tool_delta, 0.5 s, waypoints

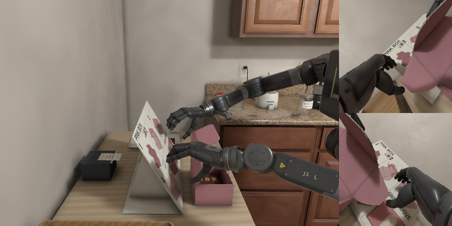R 38 370 947, -60 77 -23, -65 -63 -43, 70, tips 15 4 125, 21 89 125, 4 89 125, -13 90 122, -27 91 108. L 42 369 650, -61 76 21, 65 63 -42, 70, tips 15 -4 124, 21 -89 125, 4 -89 125, -12 -90 122, -28 -91 109. Base. Camera 540, 0 29 96, 100 0 0

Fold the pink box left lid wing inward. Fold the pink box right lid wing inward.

R519494493500500500501t500500500i500500500m500500500r500500500l500500500 L517507495500500500501t500500500i500500500m500501500r500500500l500500500 B500500500
